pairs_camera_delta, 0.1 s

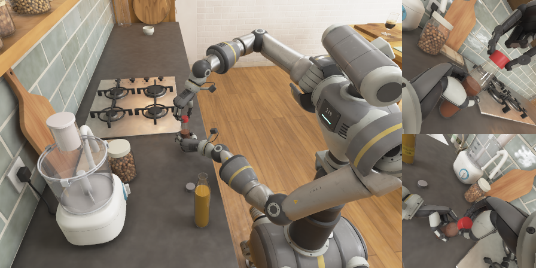R -68 -66 1047, -1 78 63, -78 39 -49, 23, tips 13 20 105, 20 56 105, 5 56 105, -8 36 47, -18 35 43. L -74 -1 1109, -31 -47 83, 95 -19 25, 26, tips 13 -17 104, 21 -54 105, 6 -55 105, -9 -36 47, -18 -35 42. Camera 772, 1 -78 -62

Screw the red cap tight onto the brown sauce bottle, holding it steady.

R: position x=+0 y=+1 z=+0 rotation rx=-0.2 ry=+14.5 rz=+11.5 grip=-15 thumb thumb_x=+3 thumb_y=+23 thumb_z=-8 index index_x=-2 index_y=-11 index_z=-4 middle middle_x=+0 middle_y=-12 middle_z=-5 ring ring_x=+0 ring_y=+0 ring_z=+0 little little_x=+1 little_y=-1 little_z=+1 | L: position x=+0 y=+0 z=+0 rotation rx=+0.0 ry=-0.1 rz=+0.0 grip=-15 thumb thumb_x=+2 thumb_y=-22 thumb_z=-6 index index_x=-2 index_y=+11 index_z=-4 middle middle_x=-1 middle_y=+10 middle_z=-4 ring ring_x=+0 ring_y=+1 ring_z=+0 little little_x=+0 little_y=+0 little_z=+0
